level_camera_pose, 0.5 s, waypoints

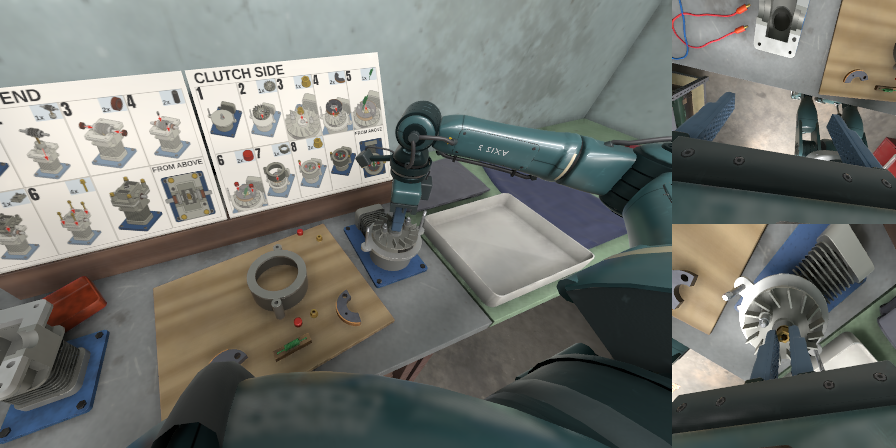R 130 386 399, 0 100 0, 20 0 98, 14. L -407 183 46, 0 100 0, 93 0 37, 110. Base. Camera 1311, 0 70 71, 100 0 0
R532596350500600500520500598014 L398546261500600500593500537110 B500500500

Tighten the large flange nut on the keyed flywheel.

R532592350500600500487500599029
